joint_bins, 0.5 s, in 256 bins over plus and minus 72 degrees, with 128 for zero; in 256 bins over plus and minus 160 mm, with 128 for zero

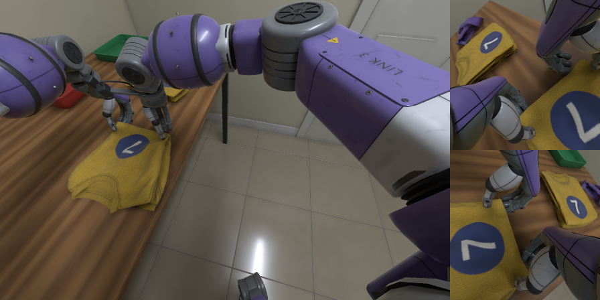R joints 121 12 -102 71 80 -71 63, 586 12 40, -38 1 -92, 92 -2 -38, 30, tips 15 25 124, 21 69 125, 4 69 125, -12 70 122. L joints 117 13 -95 36 98 -69 -25, 668 125 41, -26 28 -92, -64 67 39, 29, tips 15 -25 125, 21 -69 125, 4 -69 125, -13 -70 121. Torso joints 345. Base. Head -23 53. Camera 178 -28 436, 55 -23 -80, -38 -92 0

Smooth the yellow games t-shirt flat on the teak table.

134 140 127 152 114 137 130 81 128 128 128 128 128 128 128 128 128 128 128 128 135 150 123 170 124 145 157 78 128 128 128 128 128 128 128 128 128 128 128 128 126 128 128 128 128 128
